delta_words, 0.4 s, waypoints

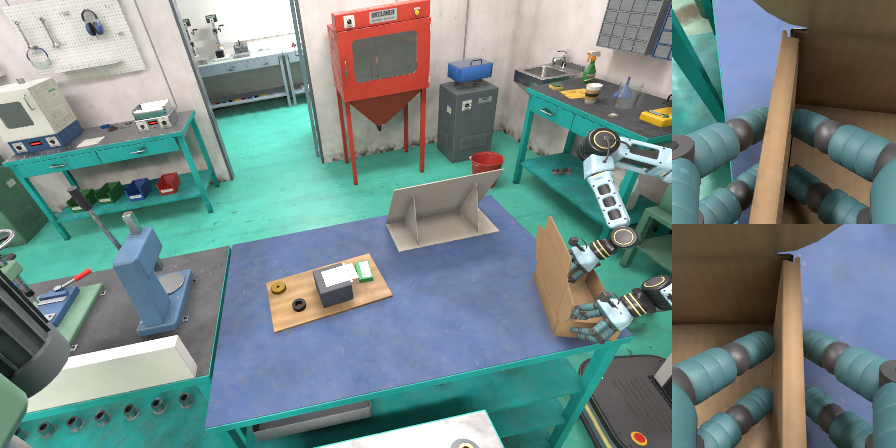R 614 901 842, -71 69 13, 19 1 98, 12, tips 18 -12 129, 19 15 130, -19 15 130, -19 -14 129. L 570 904 623, -77 64 5, 8 1 100, 3, tips 18 9 127, 19 -11 129, -19 -13 129, -19 6 126. Base. Camera 936, -8 58 81, 99 13 0

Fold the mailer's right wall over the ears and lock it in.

R left 1 down 3 away 1 tipaway 0 close 5t500502499i500492498m500492497r500505499 L left 1 down 2 near 1 tipaway 0 close 3t500490495i500524486m500525486r500481489 B500500500
